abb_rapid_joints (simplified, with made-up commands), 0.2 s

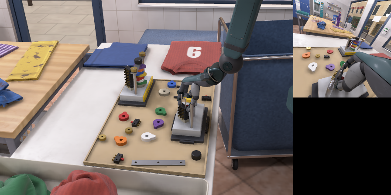R joints 58 29 139 -33 35, 327 -366 112, 39 2 -92, 9 -100 2, 22, tips 16 20 125, 15 70 126, 7 45 67. Torso joints 695. Base. Camera 932 547 805, -38 -77 -52, -88 48 -5
MoveAbsJ [57.9,29.4,139.4,-32.5,34.7], v10, fine, tool0;
g_MoveTo 22.4;
Set_thumb [15.7,19.9,124.5];
Set_index [15.2,70.0,125.6];
Set_middle [6.8,44.6,66.7];
Set_torso [695.0];
Set_base [0.0,0.0,0.0];

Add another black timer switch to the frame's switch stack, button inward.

g_MoveTo 26.7;
Set_thumb [15.7,15.9,124.5];
Set_index [15.2,74.0,125.6];
Set_middle [6.8,44.6,66.8];
Set_base [0.1,0.0,0.0];
